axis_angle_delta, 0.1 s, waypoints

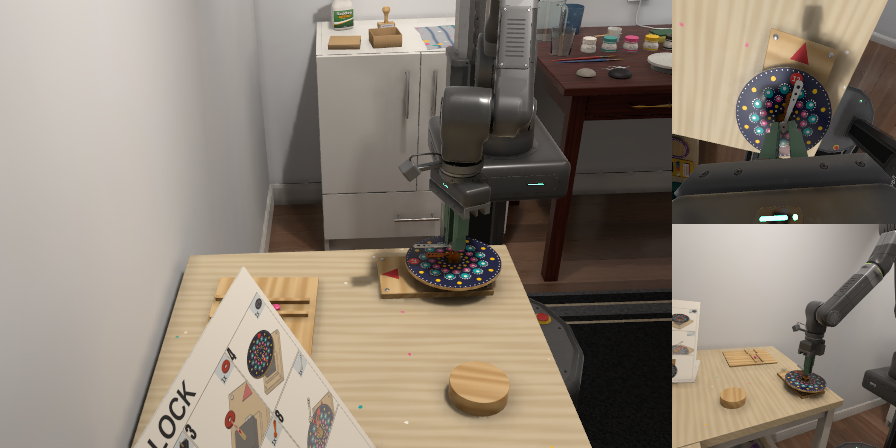R 468 -172 77, 0 0 -100, -93 -36 0, 12. Camera 1432 -363 686, -86 -1 -51, 1 100 -3

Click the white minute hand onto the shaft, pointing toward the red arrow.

position: 0.0 0.0 -0.8; rotation: 0.06 -0.27 -0.96 0.2; gripper: 0.0
